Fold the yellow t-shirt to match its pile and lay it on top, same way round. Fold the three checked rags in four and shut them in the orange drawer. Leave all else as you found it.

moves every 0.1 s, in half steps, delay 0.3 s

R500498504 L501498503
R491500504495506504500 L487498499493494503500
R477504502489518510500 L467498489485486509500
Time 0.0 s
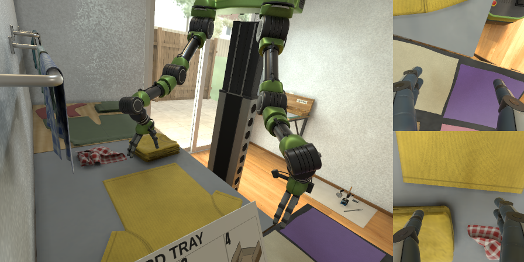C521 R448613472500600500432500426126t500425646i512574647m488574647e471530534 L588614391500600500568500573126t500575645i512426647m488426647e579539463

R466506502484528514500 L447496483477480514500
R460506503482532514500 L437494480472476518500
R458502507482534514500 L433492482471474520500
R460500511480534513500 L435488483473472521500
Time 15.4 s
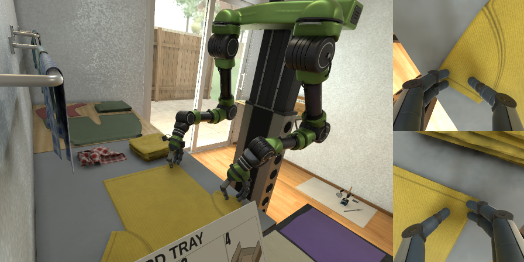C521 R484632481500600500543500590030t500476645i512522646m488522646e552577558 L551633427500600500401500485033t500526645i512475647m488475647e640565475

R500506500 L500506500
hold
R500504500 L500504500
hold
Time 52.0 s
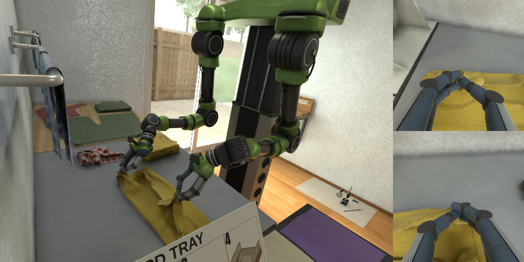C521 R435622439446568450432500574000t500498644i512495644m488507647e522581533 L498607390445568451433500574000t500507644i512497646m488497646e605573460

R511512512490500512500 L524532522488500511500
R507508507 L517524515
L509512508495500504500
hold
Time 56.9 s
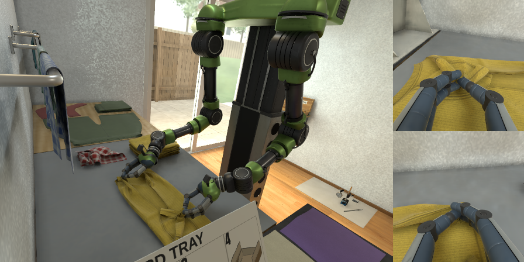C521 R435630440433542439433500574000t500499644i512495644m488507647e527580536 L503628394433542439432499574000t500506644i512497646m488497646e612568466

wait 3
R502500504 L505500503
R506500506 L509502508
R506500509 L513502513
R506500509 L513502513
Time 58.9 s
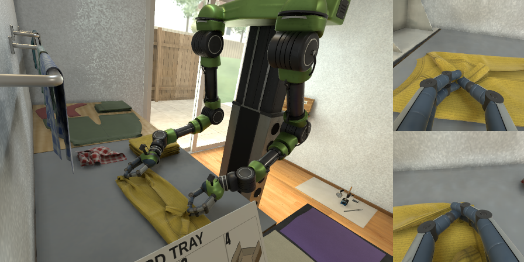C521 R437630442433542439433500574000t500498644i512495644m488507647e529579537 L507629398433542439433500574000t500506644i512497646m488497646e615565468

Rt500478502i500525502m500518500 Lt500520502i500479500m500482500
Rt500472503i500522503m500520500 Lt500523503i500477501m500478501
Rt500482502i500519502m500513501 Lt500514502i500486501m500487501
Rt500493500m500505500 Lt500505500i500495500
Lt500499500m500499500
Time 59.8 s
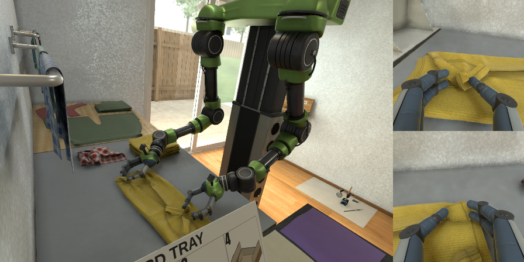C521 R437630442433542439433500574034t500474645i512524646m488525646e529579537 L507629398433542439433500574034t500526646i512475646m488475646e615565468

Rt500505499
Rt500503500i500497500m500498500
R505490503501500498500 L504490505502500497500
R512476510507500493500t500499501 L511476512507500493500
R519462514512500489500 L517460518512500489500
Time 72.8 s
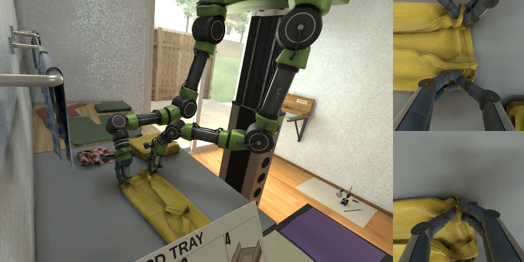C521 R436630435498600499433500574001t500489645i512507647m488507647e490565506 L460629458476593472433505574000t500504645i512494647m488493645e567567435

R526444474493500507500 L526444474496500507500
R528446475493500507500 L526444474496500507500
R528446475493500507500 L529446473496500507500
R530446474493500507500 L531448473496500507500
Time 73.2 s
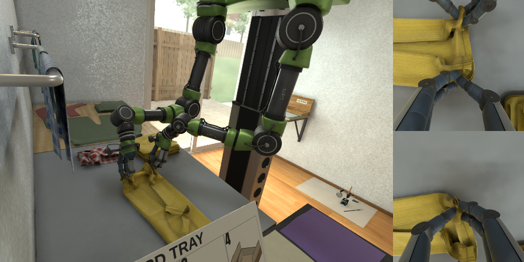C521 R440620431493600495433499574001t500489645i512507647m488507647e494565508 L464619454472591470433504574000t500504645i512494647m488493645e574568433

R531448473493500507500 L533450471496500507500
R533450471493500507500 L534452469496498507500
R532454468493500507500 L532454468496498507500
R534456469491500506500 L532456468494500506500
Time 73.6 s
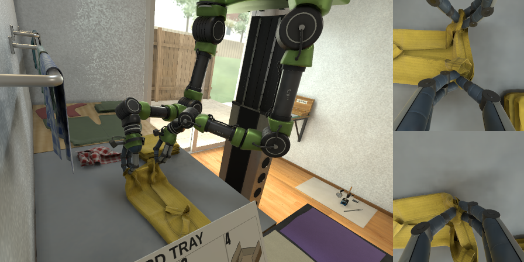C521 R445611426489599491433499574001t500489645i512507647m488507647e496566509 L468611449469590469433503574000t500504645i512494647m488493645e581567431

R535458467491500506500 L533458466494500506500
R535460467491500506500i500474485 L535460467496500507500
R535462467493500507500 L536464466496500507500
R536464466493500507500 L536466466496500507500
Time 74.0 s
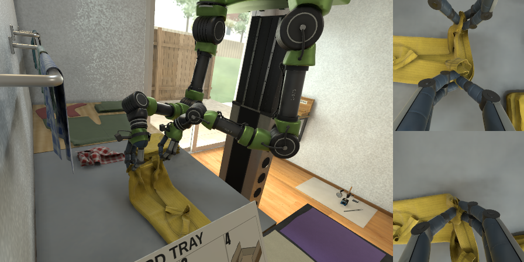C521 R450603421485598487433500574001t500489645i512507647m488507647e498566509 L473603443465588466433502574000t500504645i512494647m488493645e588566430

R537466467493500507500 L537468464496500507500
R538468465493500507500 L538470465496500507500
R538472465491500506500 L540474463496500507500
R537476464491500506500 L538476465496500507500
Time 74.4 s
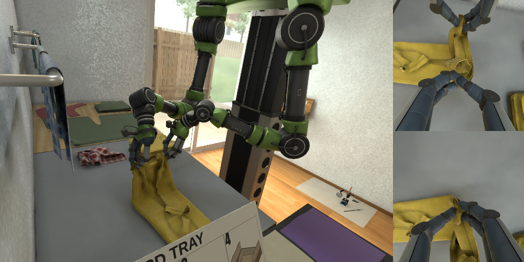C521 R456597415481597483433499574001t500489645i512507647m488507647e499566508 L479597437462585465433501574000t500504645i512494647m488493645e596565429

R537480464493500507500 L538480462494498506500
R540482463494498506500 L538482462495498504500
R540486463 L538486462
R537488464500500500500 L537490464499500502500
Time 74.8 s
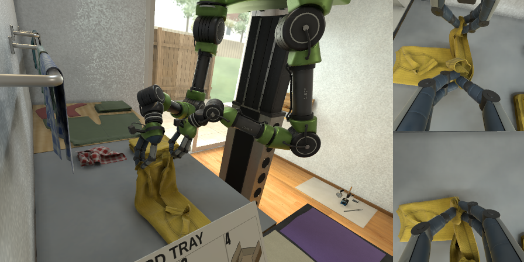C521 R462593408477595479433500574001t500489645i512507647m488507647e500566507 L485593431459583463433500574000t500504645i512494647m488493645e605562430

R525494475501500498500 L527494477499500502500
R515496488
hold
L502498501
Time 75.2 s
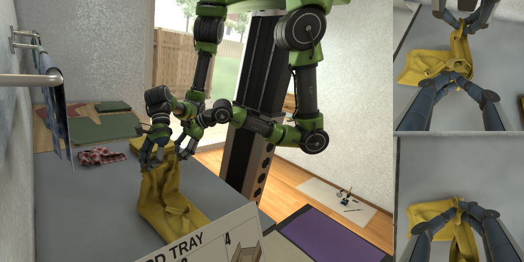C521 R467591402476595478432499574001t500489645i512507647m488507647e500565503 L491591425458582462433500574000t500504645i512494647m488493645e612559433

hold
hold
hold
hold
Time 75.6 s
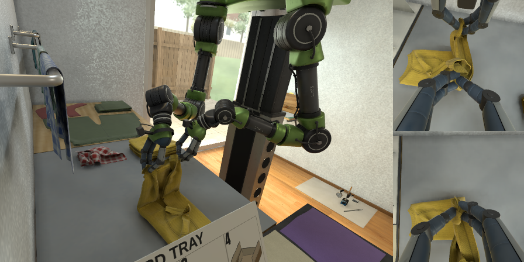C521 R468591402476595478432500574001t500489645i512507647m488507647e500565503 L492591424458582462432500574000t500504645i512494647m488493645e612559433

R501498503
R500498504
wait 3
R512496489502500497500 L511498490499496497500
R525492475505500496500 L523496479499494494500
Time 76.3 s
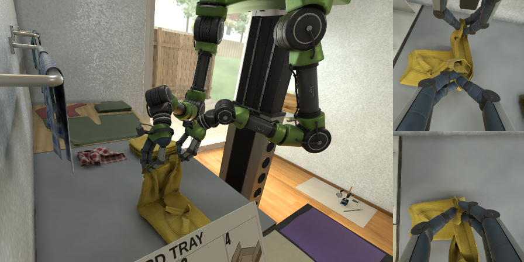C521 R468591402476595478432500574001t500489645i512507647m488507647e500565503 L492591424458582462432500574000t500504645i512494647m488493645e612559433

R534494465507500493500 L532496468498492492500
R538498462507500493500 L537500464496490491500
R538504462507500493500 L538504462496490491500
R538508462507500493500 L538508462496490491500
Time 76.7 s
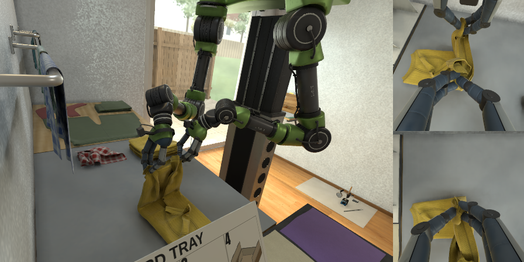C521 R471591399478596480432500574001t500489645i512507647m488507647e500565499 L494591421461583460431502572000t500504645i512494647m488493645e614559435

R537512464507500493500 L537512464496490491500
R537514464506500490500 L536516466496488491500
R536516466506500490500 L536518466496488491500
R536520466505500492500 L535520467497490489500
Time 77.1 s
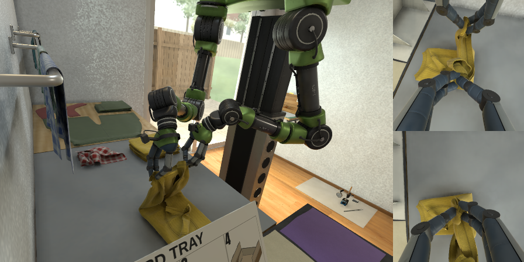C521 R477592392482597485432499574001t500489645i512507647m488507647e499563493 L501592414467584457427506568000t500504645i512494647m488493645e616557439

R533522466507500493500 L535524467497490489500
R533526466507500493500 L533528466496490491500
R532528468505500492500 L532530468496490491500
R534532469505500492500 L532532468496490491500
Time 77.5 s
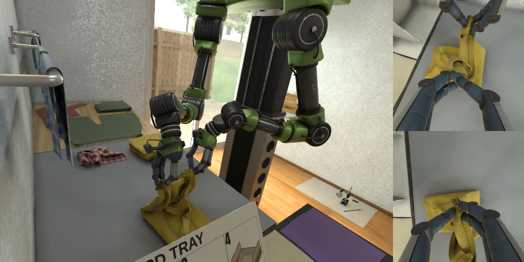C521 R483596386487599489432500574001t500489645i512507647m488507647e499560487 L507595408475585454423512563000t500504645i512494647m488493645e617556444

R531534470505500492500 L531534470496490491500
R531536470507500493500 L530536471496490491500
R530538471 L530538471497492493500
R529540473502502497500 L529542473
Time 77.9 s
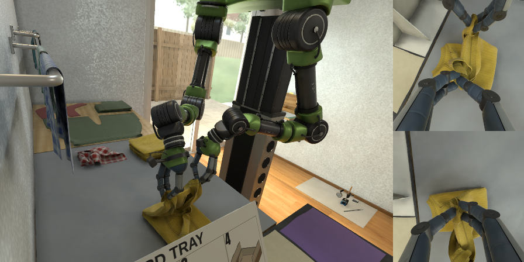C521 R488601380492599493432500574001t500489645i512507647m488507647e499558481 L512601402483586451421517558000t500504645i512494647m488493645e617556449

R528542475 L529544473
R527544477 L528544475
R527546477 L528546478
R525546478 L525548478
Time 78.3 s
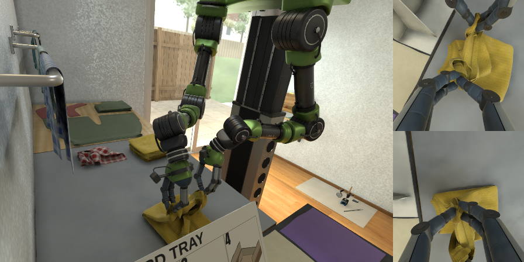C521 R493608375495600496433499574001t500489645i512507647m488507647e500555476 L517608397487585450419520555000t500504645i512494647m488493645e616555454

R525548478 L525550478
R523548479 L523550479
R522550481 L522550481
R518548483 L519548481
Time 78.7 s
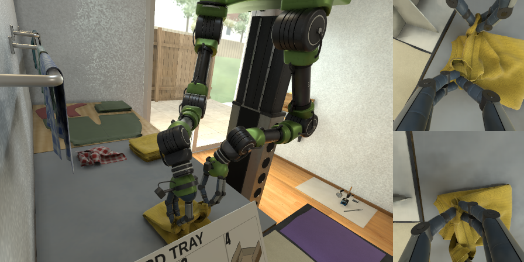C521 R497616371495600496433499574001t500489645i512507647m488507647e501553471 L521616393487586450419520555000t500504645i512494647m488493645e613555461

R514534490 L515534488500500500500
hold
hold
hold
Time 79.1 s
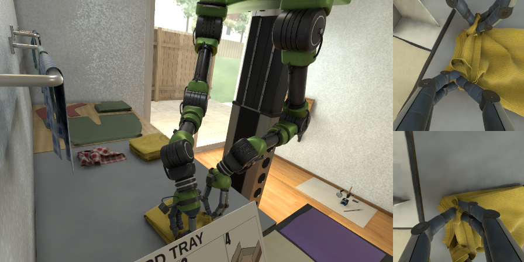C521 R500624367495600496433499574001t500489645i512507647m488507647e501549466 L524625389487585450419520555000t500504645i512494647m488493645e608555465

hold
hold
hold
L498498503
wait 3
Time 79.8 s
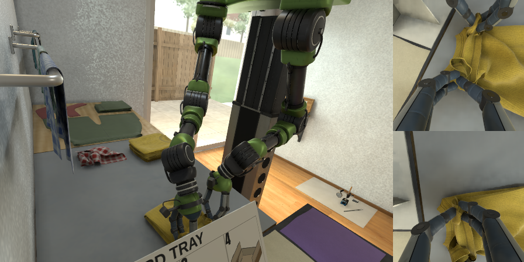C521 R501625367495600495433500574001t500489645i512507647m488507647e502549466 L525625389487586450419520555000t500504645i512494647m488493645e607555465

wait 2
Rt500525485i500479488m500479488 Lt500475483i500521488m500517492
Rt500508495i500496496m500497496 Lt500495494i500503495m500501498
Rt500488500i500515499m500515499 Lt500518500i500484499m500485501
Rt500482501i500520500m500520500 Lt500521501i500482500m500480502
Rt500478502i500522500m500521500 Lt500528502i500476501m500478502
